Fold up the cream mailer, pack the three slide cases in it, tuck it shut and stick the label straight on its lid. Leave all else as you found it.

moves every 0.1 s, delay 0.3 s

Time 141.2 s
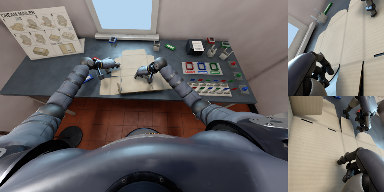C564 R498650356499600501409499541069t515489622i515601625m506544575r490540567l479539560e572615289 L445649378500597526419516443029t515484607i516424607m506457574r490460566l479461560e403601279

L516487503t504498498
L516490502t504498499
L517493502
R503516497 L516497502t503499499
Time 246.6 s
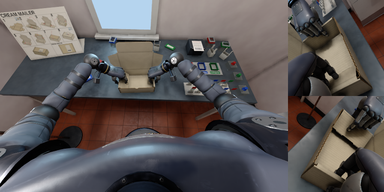C564 R517644347498600501400498502002t516532624i518552625m506546562r490543556l478541551e595604292 L464641344500600500401500489020t515478625i515429626m507456574r490460566l479461560e399600277

L502506501498500517500
L502506501498500517500
L501507502498500515500i500500501
L501507502498500513500
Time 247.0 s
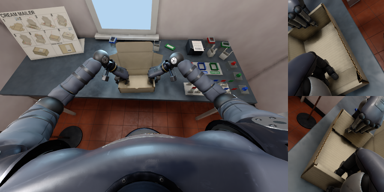C564 R517644347498600501400498502002t516532624i518552625m506546562r490543556l478541551e595604292 L465643344472596497405471489020t515478625i515430625m507456574r490460566l479461560e405596286

L501506501499500509500i500500501
hold
Lt500497499
Lt500496499i501500499
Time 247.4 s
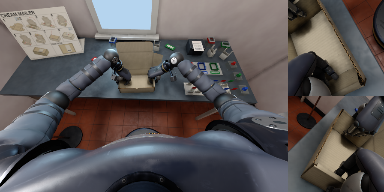C564 R517644347498600501400498502002t516532624i518552625m506546562r490543556l478541551e595604292 L464644344454589495412454489023t515480625i515429626m507456574r490460566l479461560e410595291

Lt500497499i501503499
Lt501487498i502514497m500500499r500500498l500500499
L499503500499500500500t502476494i503525493m500500497r500500497l500500497
L498503500t503468490i505531488l501500497
L497502500t502472491i505531488m500500497r500500497
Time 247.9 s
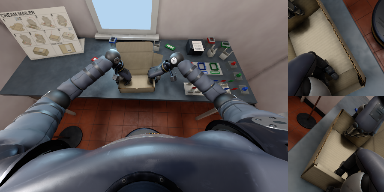C564 R517644347498600501400498502002t516532624i518552625m506546562r490543556l478541551e595604292 L464644344453588495412453489021t515479624i515431625m507456574r490460566l479461560e410595291

L497502500t502476493m500500497r500500497l501499497
L498501500i503518492m500500497
Lt502478492i503516493m500500497r500500497l500500498
L498501500t502478492i503517493m500500497r500500497l500500498
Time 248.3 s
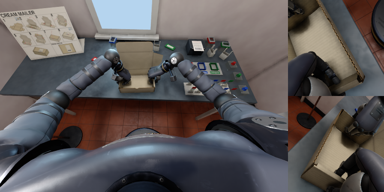C564 R517644347498600501400498502002t516532625i518551625m506546562r490543556l478541551e595604292 L463644344454589494412453489002t516468622i517445621m507456570r490460562l479461556e410594291

L497501500m500500497l500500498
L497501500i504519492m500500497r500499497l500499498
hold
Lm500499498l500499499
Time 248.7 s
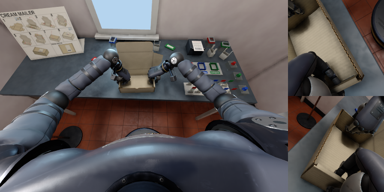C564 R517644347498600501400498502002t516532625i518552625m506546562r490543556l478541551e595604291 L462644344455589495412454490001t516466622i516443623m507456566r491460559l479460553e409594290

Lt503480492r499499499l500499499
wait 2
L497504500500500500500t503482494i503518493m500500499r500498499
L497506500500500498500t503486496i503514495
L496507500501500495500t502489497i502511496
L495508500501500492500t502490497i501509497
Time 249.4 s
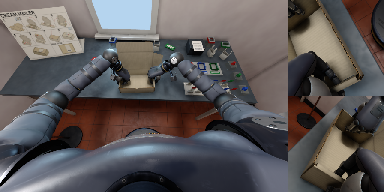C564 R517644347498600501400498502002t516532625i518552625m506546562r490543556l478541551e594604291 L462644344455589494411455490001t515465622i516443623m507455563r490458556l478458551e408594290

L495508500501500490500t502492498i501507498
L495508500501500489500t502492498i501505499
L495510500500500490500t502493498
L495511500500499493500t502490497i501506499
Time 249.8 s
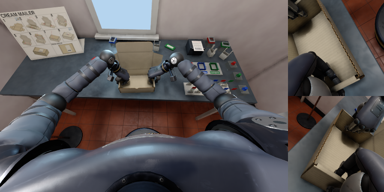C564 R516644347498600501400498502002t516532625i518552625m506546562r490543556l478541551e594604292 L462645344463593496408463489001t516466622i517445622m507455562r490457556l478458551e406596288

L494512500500499496500t501489497i500505499
L494513499t500489497i501506498
hold
hold
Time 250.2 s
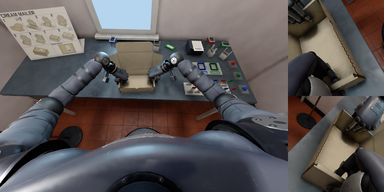C564 R516644347498600501400498502002t516532624i518552625m506546562r490543556l478541551e594604292 L462646344476597498404476489002t516468623i517447622m507454560r490457556l478458551e403597284

L493512499
Li500504499
Rt503509497i500494497 L493511500t500491498i500503499
R504504499499502501500t501503499i500498499m500500501 L495506501498501499500t500497500i500501500m500500501
R505499498t500499500i500501500 L498501503498501500500t500501500i500499500
R504495498499502501500t500497500i500501500 L499497504t500502500i500498500
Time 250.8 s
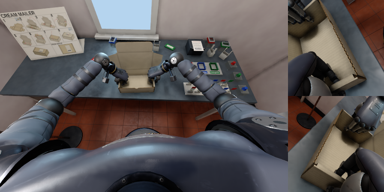C564 R516644347498600501400498502002t516532624i518552625m506546562r490543556l478541551e594604292 L463646344476597498404476489002t516468623i517448622m507454559r490457556l478458551e403598284

R503493499t500496500i500501499 L500493502500500498500t500503500i500497500
R502491499t500495500i500501499m500500499 L500486501501500494500t500504500i500496500
R501490500t500489500i500515499m500498504r500498504l500499502 L499481500502500489500t500512500i499482502m500501502r500502504l500501501
R500487500t500486500i499524499m500498507r500499503l500498505 L498479499501500486500t500520501i499469502m499501507l501502505
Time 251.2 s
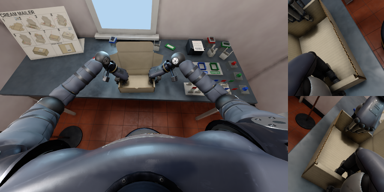C564 R518642346497600500400497504005t516532624i517556626m506547563r490543556l478541551e596604290 L463645344475597497404474490005t516470624i517446623m507454560r490457556l478458551e404597284

R500481500t500491500i499518500m500499505r500498507l500499504 L496478500501500485500t500526501i499467502m500503509r500502507l500501504
R504470500499503501500i499508501m500499507r500500504 L490471502502498490500t499527500i499470500m500501506r500500504l500501503
R509464500499506502500i499500501r500500504l501500502 L481468504503496497500t500520499i500481499m500500506r500500504l500500502
R514470499498510504500r500500502 L467479506504494500500t500514498i500488498m500500505r500500502
